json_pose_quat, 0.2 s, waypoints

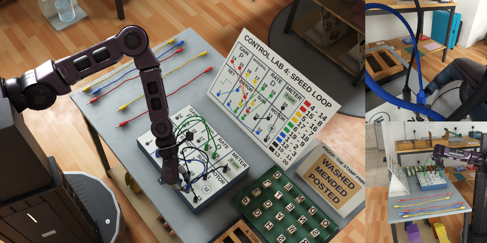R -292 -483 97, -43 -42 -80, -74 67 4, 1, tips 13 31 104, 13 51 106, 6 37 55, -8 35 49, -18 34 45. Base. Camera -690 -292 1170, 49 -21 -85, -39 -92 1
{"arm": {"position": [-0.292, -0.483, 0.097], "rotation": [0.299, 0.388, -0.865, 0.109], "gripper": 0.001, "thumb": [0.013, 0.031, 0.104], "index": [0.013, 0.051, 0.106], "middle": [0.006, 0.037, 0.055], "ring": [-0.008, 0.035, 0.049], "little": [-0.018, 0.034, 0.045]}, "base": [0.000, 0.000, 0.000]}

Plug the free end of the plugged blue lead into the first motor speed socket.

{"arm": {"position": [-0.292, -0.482, 0.092], "gripper": 0.000, "thumb": [0.014, 0.037, 0.102], "index": [0.014, 0.044, 0.104], "little": [-0.017, 0.034, 0.045]}}
